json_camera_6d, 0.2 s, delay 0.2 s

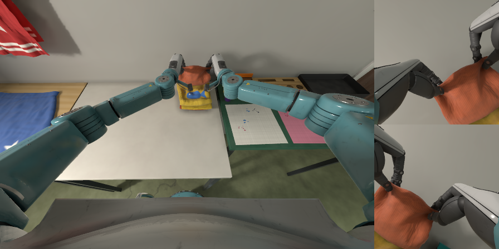R 107 -286 624, -25 -23 94, -1 -97 -24, 3, tips 16 32 125, 21 50 126, 7 51 126. L -22 -285 622, 23 -23 94, 1 97 23, 3, tips 14 -36 125, 21 -53 126, 3 -55 126. Base. Head 0 57. Camera 1346, 0 -54 -84
{"right": {"position": [0.107, -0.286, 0.624], "rotation": [-0.968, 0.066, -0.240, -0.006, -0.970, -0.242], "gripper": 0.003, "thumb": [0.016, 0.032, 0.125], "index": [0.021, 0.050, 0.126], "middle": [0.007, 0.051, 0.126]}, "left": {"position": [-0.022, -0.285, 0.622], "rotation": [0.972, 0.041, -0.231, 0.014, 0.972, 0.233], "gripper": 0.003, "thumb": [0.014, -0.036, 0.125], "index": [0.021, -0.053, 0.126], "middle": [0.003, -0.055, 0.126]}, "base": [0.000, 0.000, 0.000], "head": [0.000, 1.000]}

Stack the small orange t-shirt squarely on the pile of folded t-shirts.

{"right": {"position": [0.107, -0.253, 0.632], "rotation": [-0.970, 0.069, -0.233, -0.035, -0.989, -0.146], "gripper": 0.000, "thumb": [0.020, 0.068, 0.108], "index": [0.018, 0.025, 0.112], "middle": [0.005, 0.038, 0.119]}, "left": {"position": [-0.021, -0.251, 0.630], "rotation": [0.974, 0.046, -0.223, -0.015, 0.990, 0.140], "gripper": 0.000, "thumb": [0.019, -0.073, 0.107], "index": [0.019, -0.027, 0.114], "middle": [0.005, -0.042, 0.119]}, "base": [0.000, 0.000, 0.000], "head": [-0.003, 1.000]}
